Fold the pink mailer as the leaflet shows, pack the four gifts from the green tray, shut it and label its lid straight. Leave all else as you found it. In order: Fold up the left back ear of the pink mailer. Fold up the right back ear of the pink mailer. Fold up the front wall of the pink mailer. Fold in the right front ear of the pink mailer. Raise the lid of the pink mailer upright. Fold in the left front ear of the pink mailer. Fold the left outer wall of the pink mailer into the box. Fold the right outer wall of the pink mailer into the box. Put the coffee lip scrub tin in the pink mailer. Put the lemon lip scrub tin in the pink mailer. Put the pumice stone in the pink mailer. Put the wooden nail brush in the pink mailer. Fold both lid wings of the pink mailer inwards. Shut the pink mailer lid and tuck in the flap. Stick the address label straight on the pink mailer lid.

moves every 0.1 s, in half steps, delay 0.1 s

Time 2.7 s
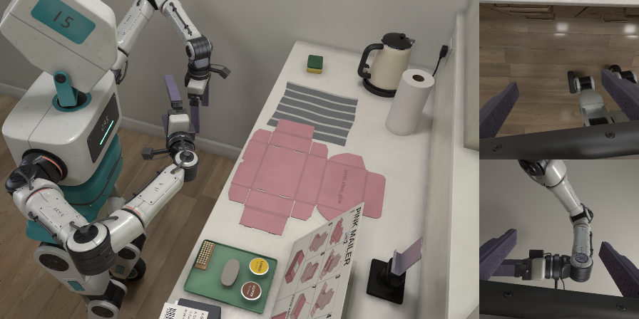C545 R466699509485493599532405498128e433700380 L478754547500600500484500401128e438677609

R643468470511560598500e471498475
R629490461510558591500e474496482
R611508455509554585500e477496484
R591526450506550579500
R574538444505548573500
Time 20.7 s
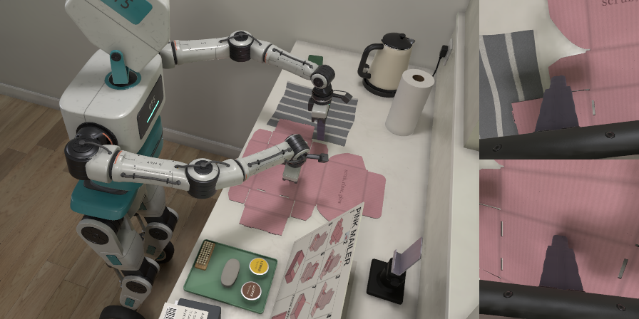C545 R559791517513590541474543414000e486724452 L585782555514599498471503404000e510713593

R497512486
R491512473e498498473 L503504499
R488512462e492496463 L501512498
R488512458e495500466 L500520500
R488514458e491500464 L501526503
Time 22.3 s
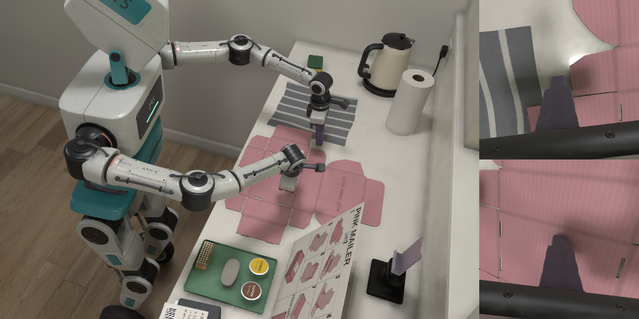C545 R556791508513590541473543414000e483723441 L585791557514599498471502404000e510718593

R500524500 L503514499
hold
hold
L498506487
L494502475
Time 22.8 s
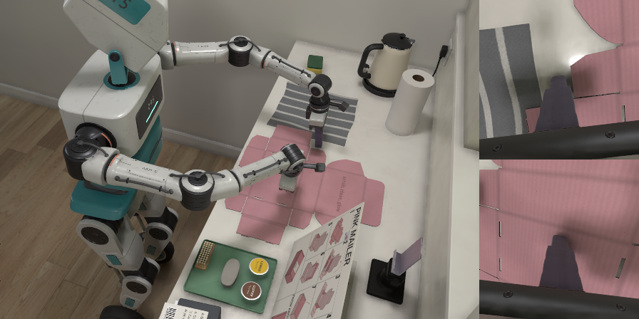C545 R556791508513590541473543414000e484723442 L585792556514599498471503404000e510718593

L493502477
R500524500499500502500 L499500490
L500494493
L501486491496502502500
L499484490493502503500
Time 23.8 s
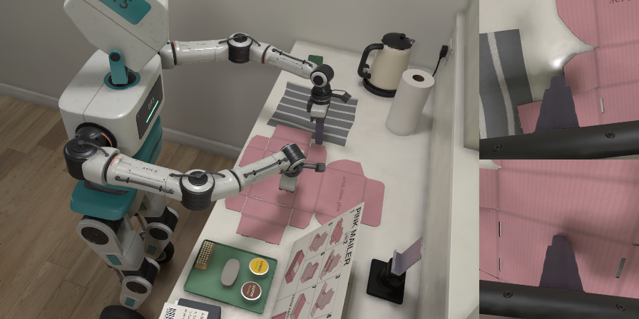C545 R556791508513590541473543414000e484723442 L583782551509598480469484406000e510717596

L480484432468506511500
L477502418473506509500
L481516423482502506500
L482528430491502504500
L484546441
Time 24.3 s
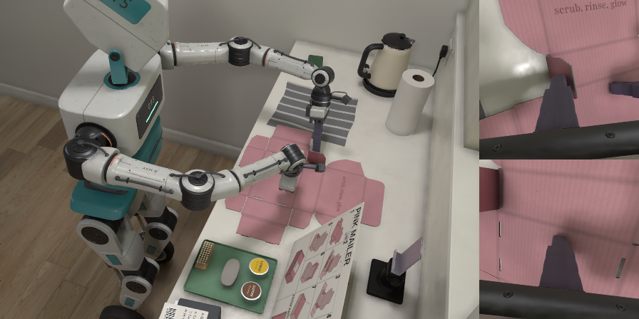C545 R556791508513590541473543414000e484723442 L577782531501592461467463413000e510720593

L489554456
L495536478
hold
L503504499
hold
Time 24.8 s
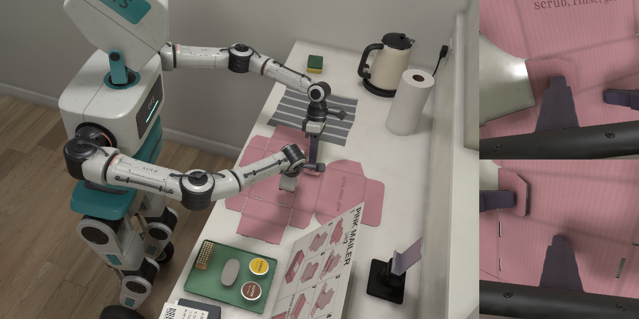C545 R556791508513590541473543414000e484723442 L575789525501592460467463413000e511724590

hold
hold
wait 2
L506506501
hold
L506506501
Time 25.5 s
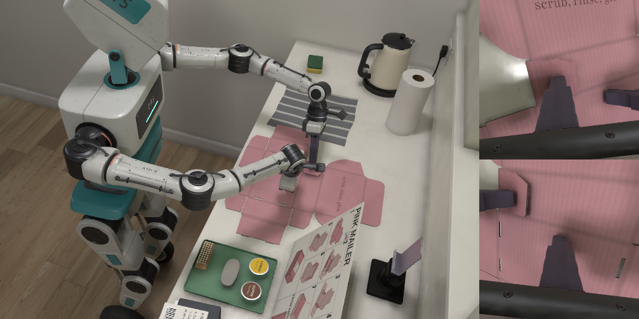C545 R556791508513590541473543414000e484723442 L575789526501592460467463413000e511724590

hold
hold
L470498507500498512500
L435492507498498522500e496492537
L431492482498500522500
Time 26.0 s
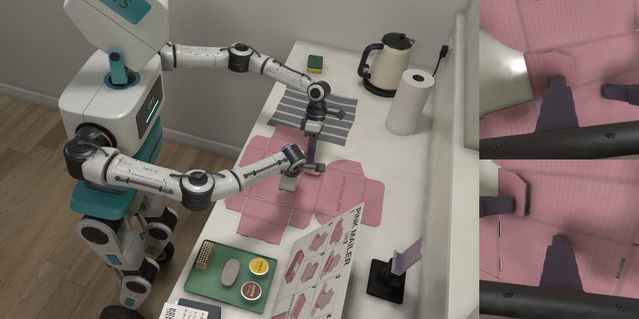C545 R556791508513590541473543414000e484723442 L569788527494591460471460413000e510723594

L445498455498502515500
L462512447
R499518497 L480522460501500503500
R498488485 L493532477
R496458465497498501500 L499536490
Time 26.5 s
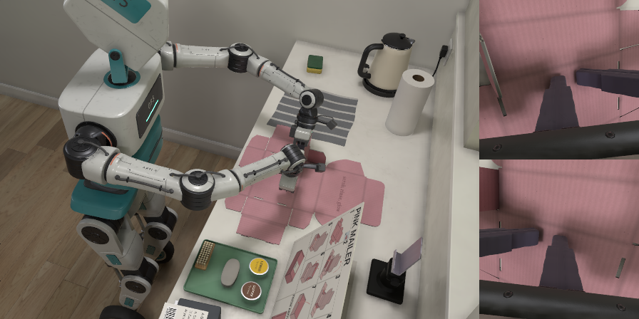C545 R556790507513591540473542414000e483722441 L559791516488591459474458413000e510725592

R497452432491498499500 L501530498
R499470406482500499500 L501530498
R502492393473502498500
R505502391467502496500e488468474
R507508392463502499500e493468489
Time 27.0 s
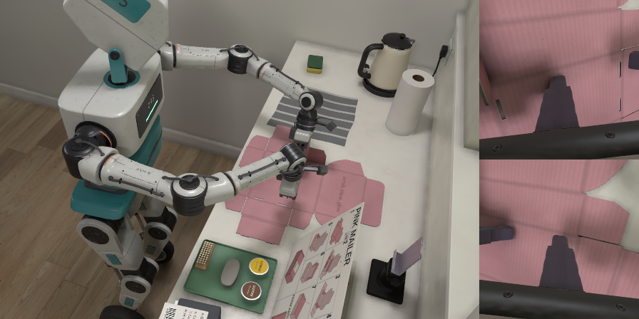C545 R555783483516596523474526407000e480714430 L559791516488590459473457414000e510726592

R507512392464504502500e492474493
R504522402465504504500 Le498504499
R500534416468504506500
R501542452480502506500
R505544489
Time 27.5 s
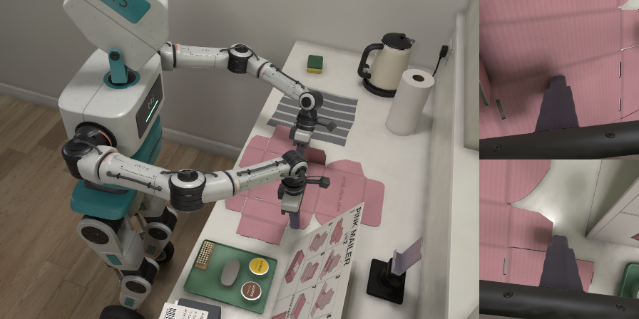C545 R555789460513599494471498404000e480712431 L559791516488590459473457414000e510725591

R508528514
R510510525
R509506520
R506506509
hold
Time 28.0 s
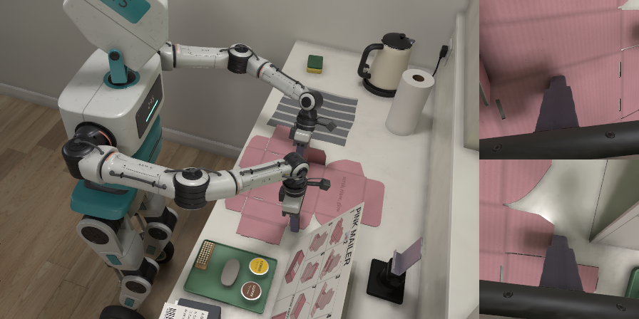C545 R556792462512599493471496405000e481714435 L559791516488591459473458413000e510725591

hold
R506496509
R506488509505500499500
R508482510
R507480511508498498500
R510472518520496494500
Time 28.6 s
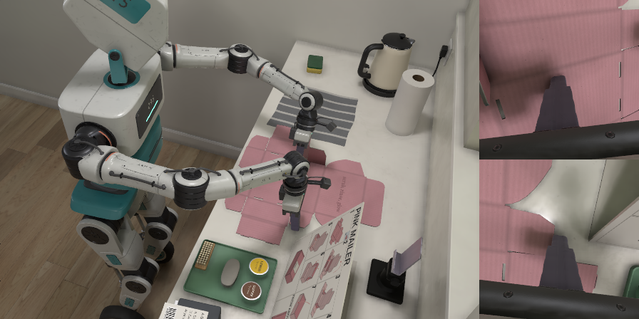C545 R556789462512599494471498404000e481712434 L559791516488591459474458413000e510725591

R514464527531496491500
R517464541535496489500
R520472552535494489500
R524484568534494490500
R528502580529494492500e507518511
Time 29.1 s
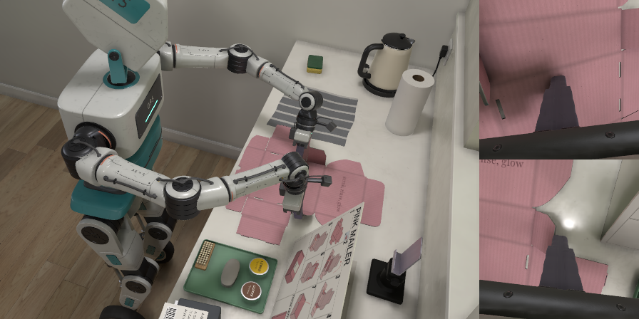C545 R558779470521596521475525406000e477714426 L559791516488591459474458413000e510725592

R529516576519498495500
R526528569509500496500
R520546559
R516554543
R510538522502500501500
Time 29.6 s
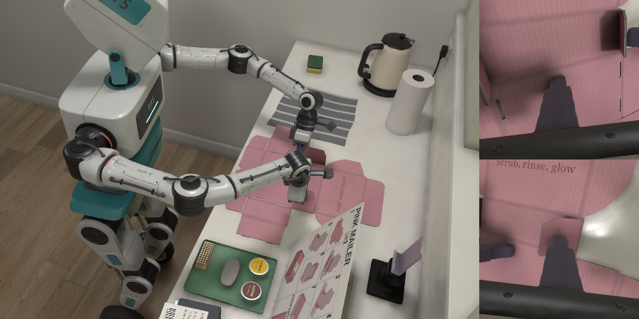C545 R564786489524592532478537410000e482720435 L559791516488590459474457413000e510725592

hold
hold
hold
hold
hold
R505506499
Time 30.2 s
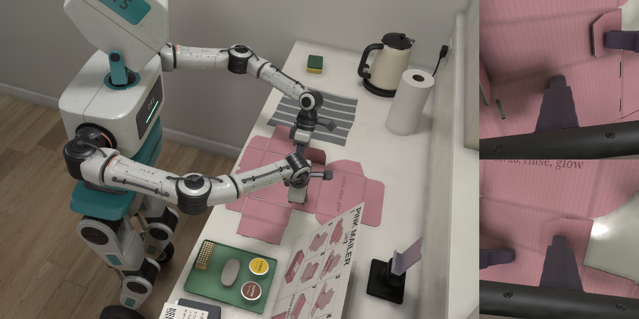C545 R565789491524592532478537410000e482721436 L559791516488590459474457413000e510725592

R505508499
hold
R505506499
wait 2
R471482490495496501500
R436460482489492503500e477454442
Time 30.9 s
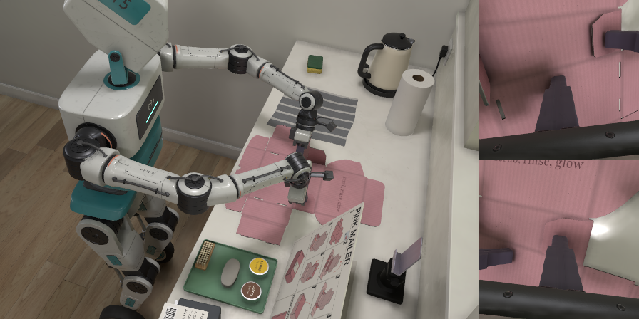C545 R564789491523592532478537410000e481720434 L559791516488590459474457413000e510725592

R434460486486482501500e478456452
R448474497486472501500e489468479
R457482502485468502500
R458482503485466502500
R458482503485466502500
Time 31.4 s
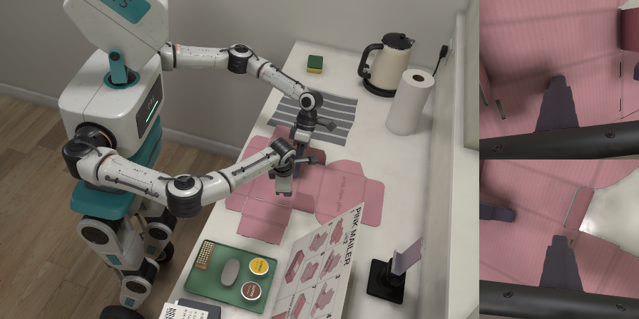C545 R548779489517596523499524403000e478711427 L559791516488590459474457413000e510725592

R459486506485466502500
R459490510487466502500
R459496517489466503500
R461500521489466503500
R463502527492464502500e504488512
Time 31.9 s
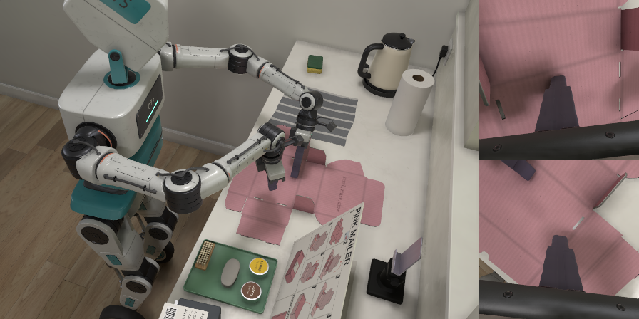C545 R536776492510598515531511405000e478707428 L559791516488590459474457413000e510725592

R462504531493464503500
R463508534493466503500
R464510537492466505500
R464510537492464505500
R464510537493464503500
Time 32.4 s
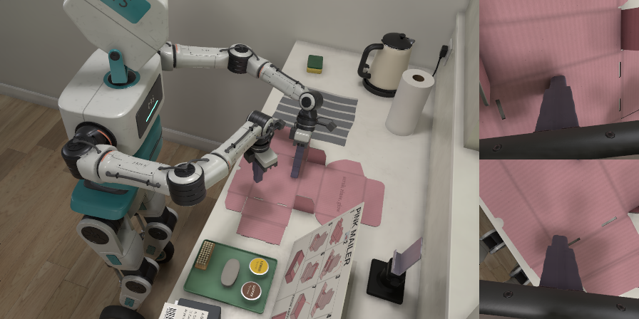C545 R525777501504599510560505420000e480706434 L559791516488590459474457413000e510725591

R465510535493464503500
R465510538495464504500
R465510538495466504500e510494534
R465512538493466503500
R465518542493464503500
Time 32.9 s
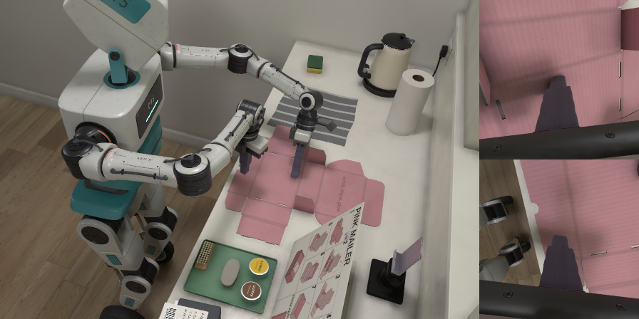C545 R514779512499600504583503445000e483705442 L559791516488590459474457413000e510725592

R469536551496464502500
R473552556499468502500
R480558544500478500500
R493552524500488500500
R512532507502494501500
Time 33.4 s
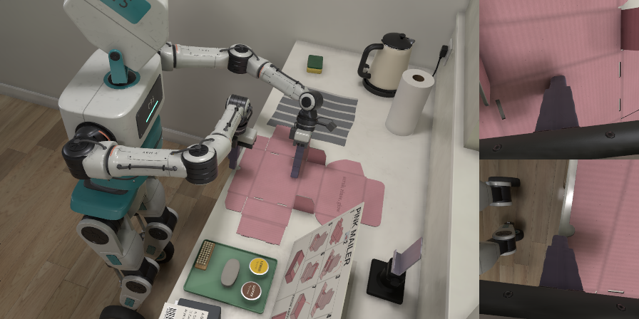C545 R506790524498600500595502470000e486712453 L559791516488590459474457414000e510725592

R525512497
R525508494
hold
hold
R513500494
R513492494
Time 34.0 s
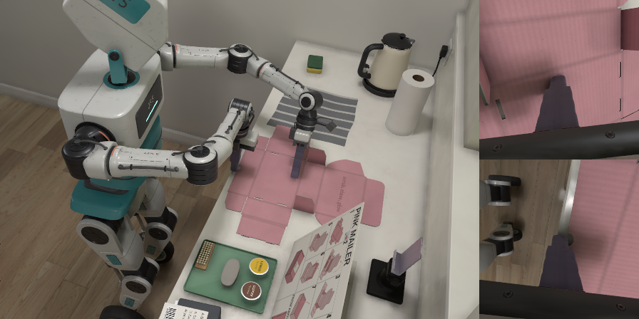C545 R508792525496600501596504472000e486714454 L559791516488590459473457413000e510725592

R515484495
R515478495
R523466493e497470498
R534452490e497468501
R548450487497502489500
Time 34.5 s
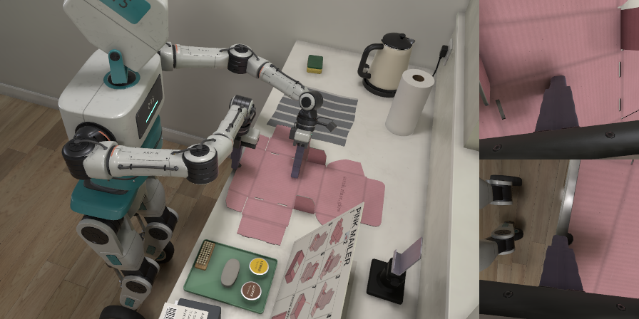C545 R509786524496600501596505472000e486709454 L560791516489590459474457414000e510725591

R561458484495502481500
R572470481493500473500
R585482476494500468500
R590500471495500469500
R585510468500500472500e497494482
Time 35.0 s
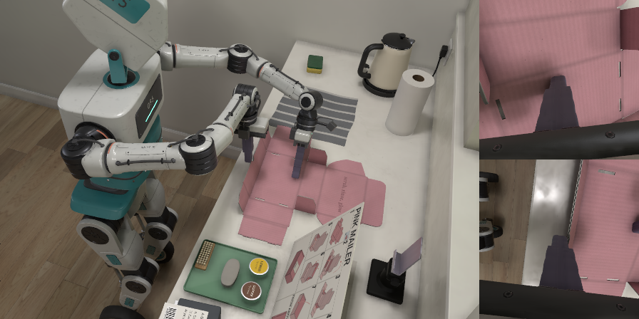C545 R524777520514599496595486472000e485703453 L560791516489590458473457414000e510725592

R581528467504498479500
R574540467505498484500
R553542474503500490500
R536536480501502494500
R535544477503502495500
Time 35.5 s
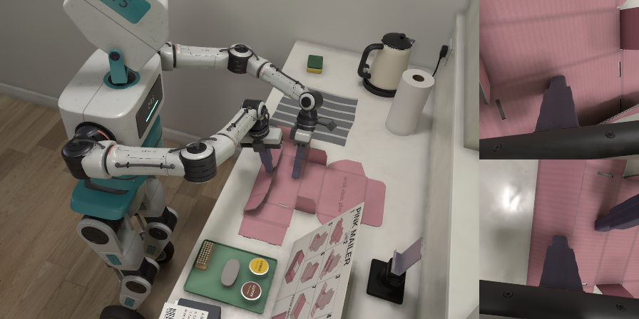C545 R538783515527596501593474473000e485708450 L560791516490590458473457414000e510725591

R535550477
R532548478
hold
hold
R527538479499502497500
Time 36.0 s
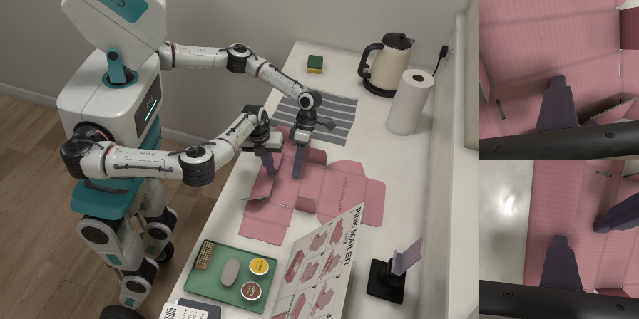C545 R540786515528596503593474473000e485710449 L560791516490590458473457414000e510725592

hold
hold
hold
hold
R496492488495504501500
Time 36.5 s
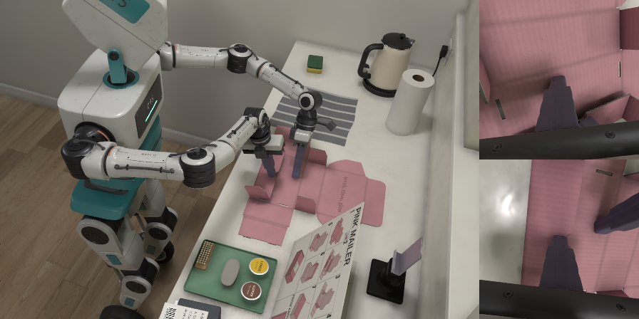C545 R540787515529596503593473473000e485710448 L560791516490590458473457414000e510725592

R467462496491504504500e496460507
R436454513489504510500
R415462524490504517500
R410478520497502524500
R416488515504502528500
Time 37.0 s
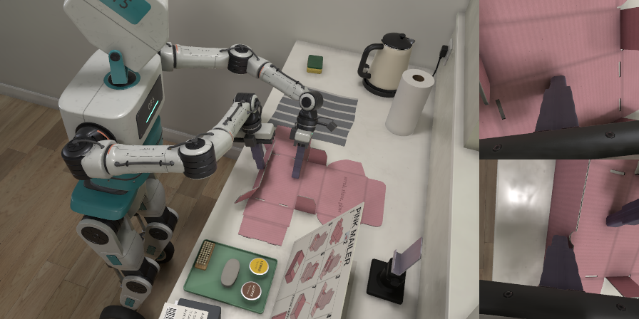C545 R525778518520598495594480472000e484703451 L560791516489590458474457414000e510725592

R449496507504500521500e499498495
R485500502502500508500
hold
hold
R503502499
hold
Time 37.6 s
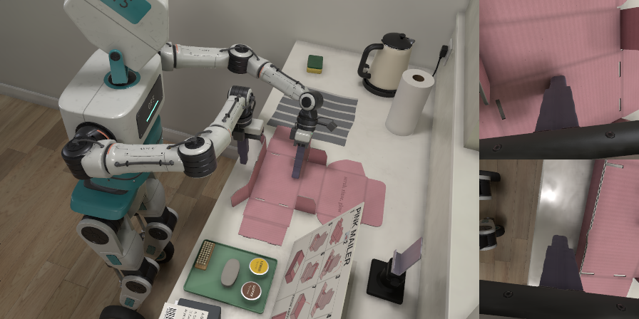C545 R516777519509600497595491471000e484702451 L560791516489590458474457414000e510725592

hold
R502500501
hold
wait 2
R490518459499500497500
R476536420499500495500
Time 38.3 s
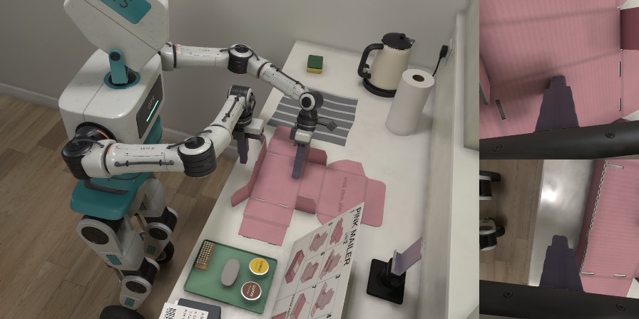C545 R515778516510599497595490472000e484702447 L560791516489590458474457414000e510725592

R469542404499500495500
R470538407497498493500e470504414
R475536410497498493500e465504418
R486532412497500493500e463504426
R512522423498500492500
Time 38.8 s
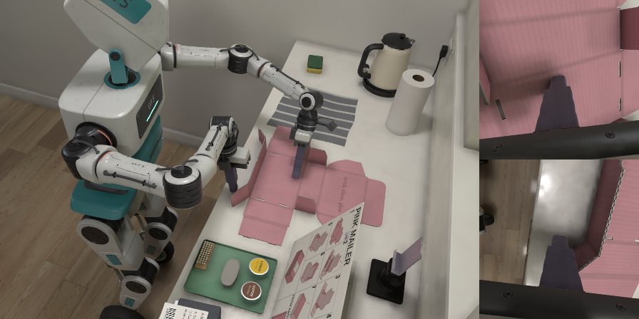C545 R507788491517598496594482472000e475704424 L560791516489590458474457414000e510725592

R537508438498500492500
R553502451501500494500
R562502463507498500500
R569502483514498508500
R570502505517498515500
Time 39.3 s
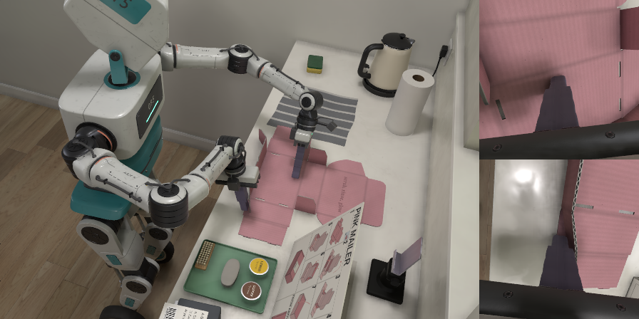C545 R521789479519598501594482472000e470708415 L560791516489590459473457414000e510725592

R565502528515498521500
R555502545513500524500
R536502560509500524500e546510579
R518502567501500522500e540504585
R497502571494500517500
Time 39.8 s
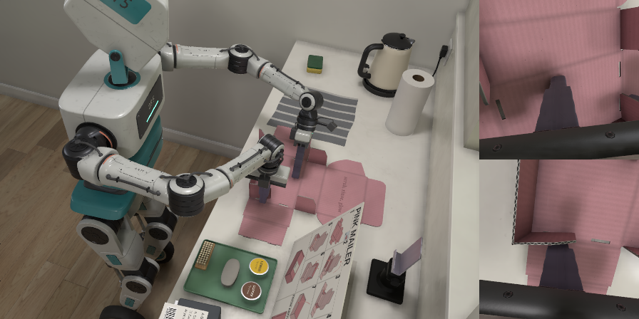C545 R532789492497599510596506473000e481712433 L560791516489590459474457414000e510725592

R482502564491500515500
R486500538494500510500
hold
hold
hold
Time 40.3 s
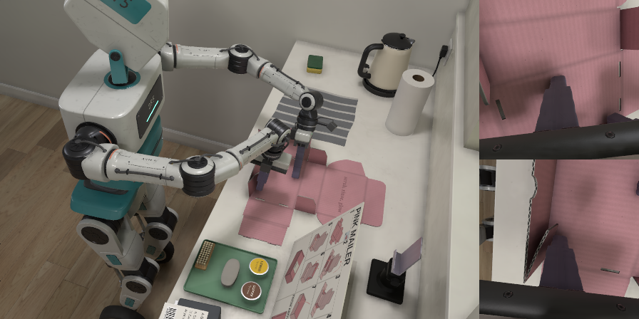C545 R529789501489599506595512472000e484713444 L560791516489590458474457414000e510725592

hold
R518502501506500487500
R533502504512500477500
R542500504520502475500
R544500508523502477500
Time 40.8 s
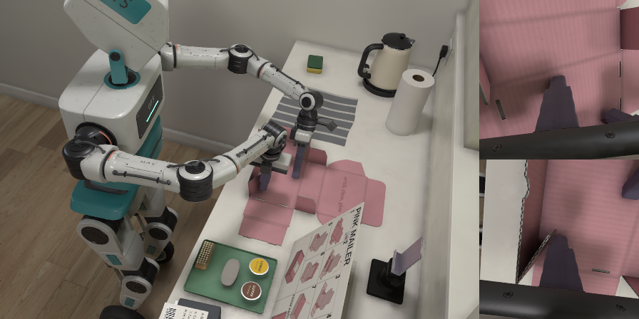C545 R535788502503599514596501472000e482713437 L560791516489590458474457414000e510725592

R545500518524500480500
R544500531525498482500
R535500558523498486500e503516507
R526498581519500488500e511508528
R517502583513500489500
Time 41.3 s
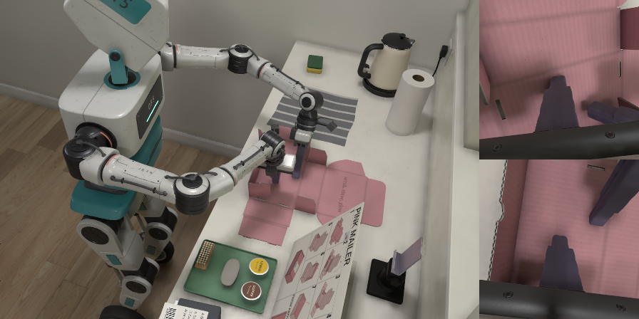C545 R544787514517592535596492472000e482718436 L560791516489590459474457414000e510725592

R513512567511500490500 L495522501
R509526538508500495500 L500486504502500504500
R505534515 L510444511503498502510
R502526501 L528412524504498498506
R498526499 L540414538508498495512
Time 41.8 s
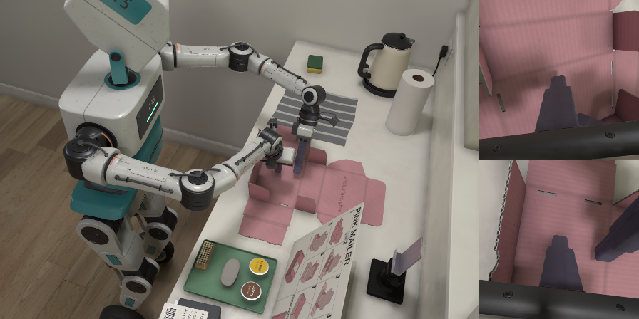C545 R546790524522589540595489472000e483722440 L562780518489591460474459412001e511720591

L547442542518498490500e500446481
L551468540527498483512
L552482538530498481500
L553486537531498479516
L551488536531498479500
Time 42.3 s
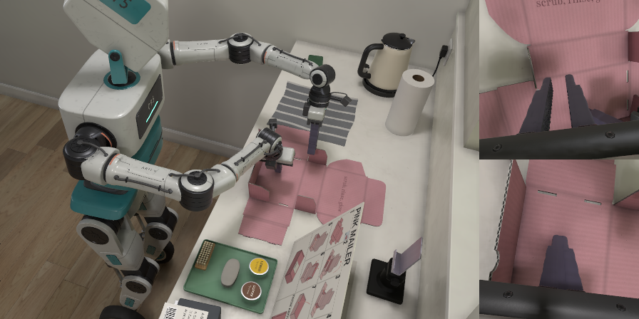C545 R546790524522589540595489472000e483722440 L575769529504598482472484405030e511709583

L546488535529498480500
L530492523517498487500
hold
hold
hold
L509530501
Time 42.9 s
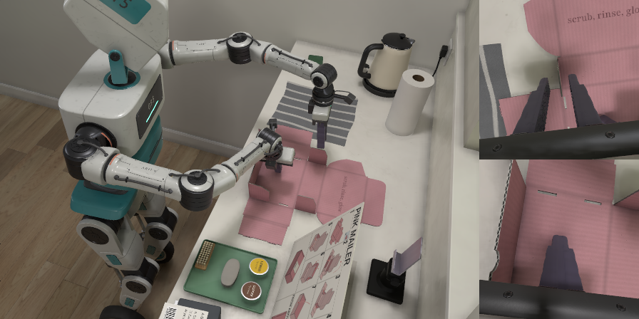C545 R546790524522589540595489472000e483722440 L581767534514599496473500404030e510706579

L515556502500500500497
L517566503
L517560503
L511538502
L506514501
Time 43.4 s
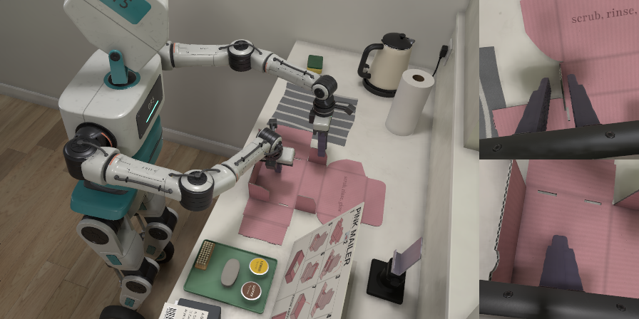C545 R546790524522589540595489472000e483722440 L584780535514599496472500404027e511714577

hold
L502502501499500502496
hold
L503504499502500501496
hold
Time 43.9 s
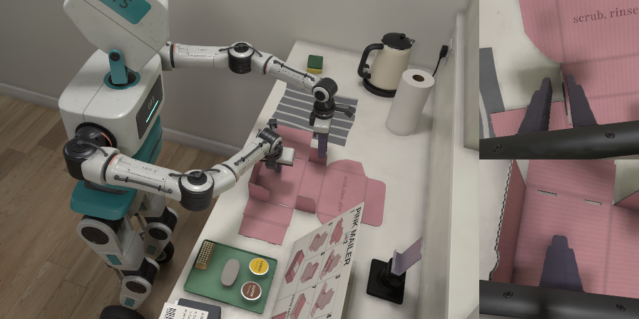C545 R546790524522589540595489472000e483722440 L584781535513599496472500404019e511714576

L503504502500500500496
L503502502
L503502502500500500496
L503502499
L503502499500500500497
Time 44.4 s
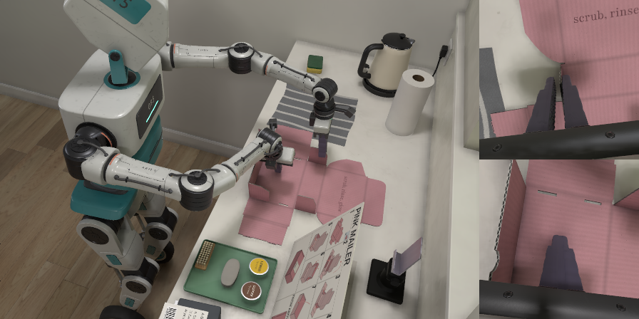C545 R546790524522589540595489472000e483722440 L584781535514599496472500404011e511714576

hold
L502504501499500502497
hold
L501502505
L489494507
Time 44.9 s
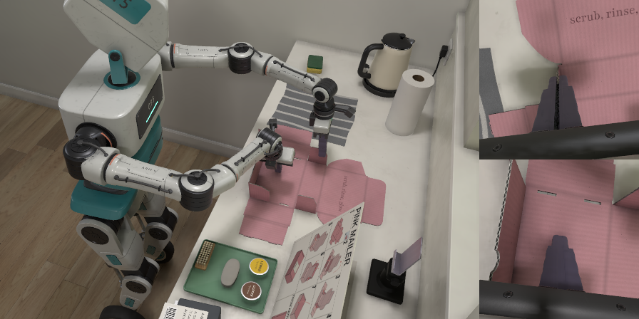C545 R546790524522589540595489472000e483722440 L584780534513599495472499404002e511714577

L473486509e499478544
L461484514502500504506
L456486515
L452492513
L450500514502504508500
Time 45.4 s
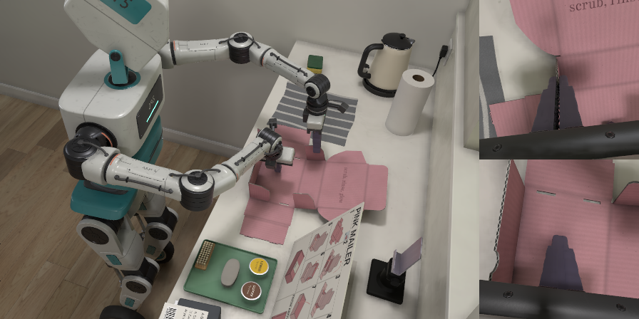C545 R546790524521589541595490472000e483722440 L577777537515599496474500404003e510709590

L450508514
L452516513
R502526497497500501500 L452524513502502508500
L455530512
L458538512e495506523
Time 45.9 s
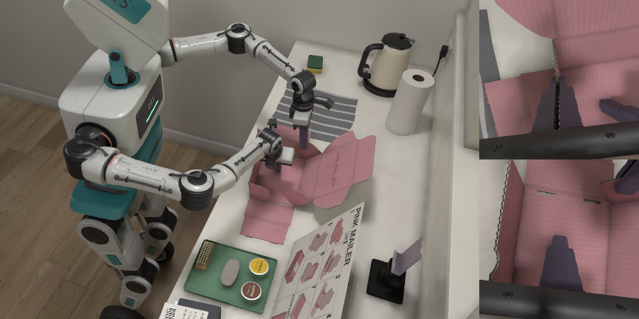C545 R546790524522589540595489472000e483722440 L566778540513599496473499404003e508709601

L463544510e496506518
L471550508
L481554505503502507500
L491554504502502504500
L496550502500502500500
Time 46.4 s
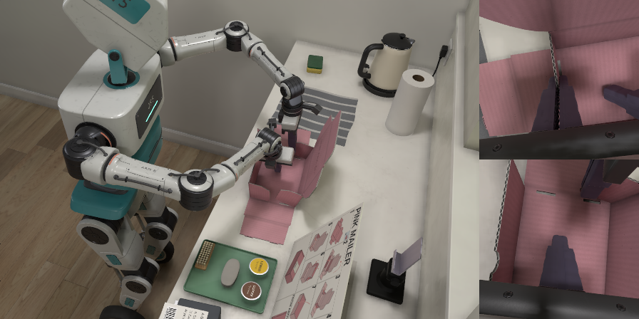C545 R546790524522589540595489472000e483722440 L558787542512599497473500404003e507712605

L502548501499502497500
L503546499499502497500
L503536499
hold
L504534500500500500500
